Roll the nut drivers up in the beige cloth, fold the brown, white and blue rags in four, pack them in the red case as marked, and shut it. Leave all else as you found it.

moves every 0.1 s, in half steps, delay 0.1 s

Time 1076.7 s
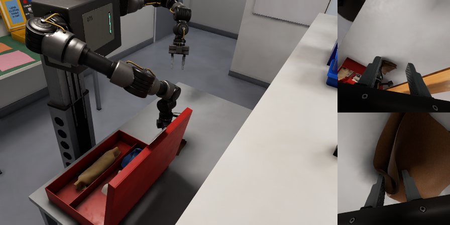C537 R509735501502600494524494403031e478630466 L522674582498591459600501498049e502598666

R501504493500500500490
R501502493502500499491
R500502494502500499490
R500502496
R502504495500500500495
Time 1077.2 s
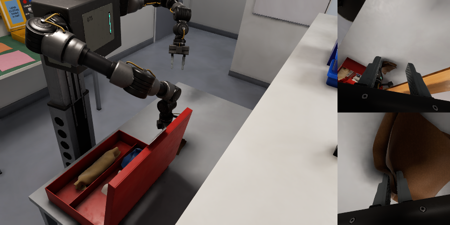C537 R509735500502600495524494403012e478629464 L522674582498591459600501498049e502598666

R501502493
R501502493
R501502491
R501502493
hold
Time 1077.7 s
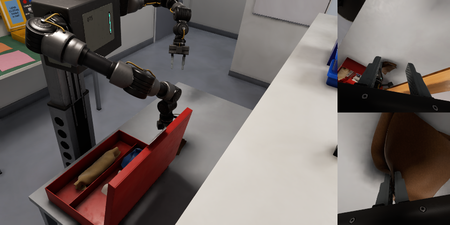C537 R509735498502600494524494403006e478629464 L522674582498591459600501498049e502598666

hold
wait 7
R501496497
R500488496
R501476493500500500495
R503466490
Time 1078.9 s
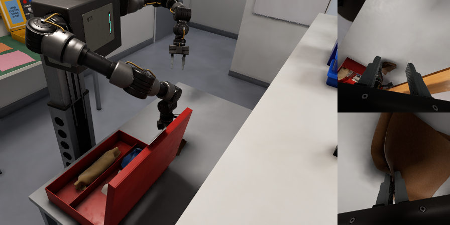C537 R510734498502600495524494403005e478628463 L522674582498591459600501498049e502598666

R503460490501500502500
R503460490
R501466493
R501472493
R500484496
